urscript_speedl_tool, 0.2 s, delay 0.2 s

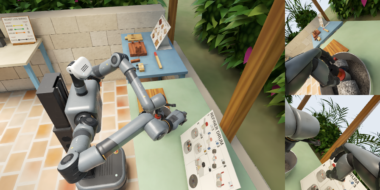R 172 721 580, 37 87 34, 64 -50 58, 36, tips 17 20 123, 26 73 125, 6 73 125, -13 41 66. L 91 868 795, -1 100 0, 0 0 -100, 47, tips 17 -15 123, 26 -79 125, 6 -78 125, -13 -41 66. Base. Camera 1011, -1 67 74, 100 2 0

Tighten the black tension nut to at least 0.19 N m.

speedl(in_tool([0.000, 0.000, 0.000, 0.00, 0.00, 0.00]), a=5) # right
rq_move(159) # right
set_thumb([0.000, 0.000, 0.000]) # right
set_index([0.000, 0.000, 0.000]) # right
set_middle([0.000, 0.000, 0.000]) # right
set_ring([0.000, 0.000, 0.000]) # right
speedl(in_tool([0.000, 0.000, 0.000, 0.00, 0.00, 0.00]), a=5) # left
rq_move(158) # left
set_thumb([0.000, -0.010, 0.000]) # left
set_index([0.000, 0.010, 0.000]) # left
set_middle([0.000, 0.015, 0.000]) # left
set_ring([0.000, 0.000, 0.000]) # left
set_base([0.000, 0.000, 0.00])
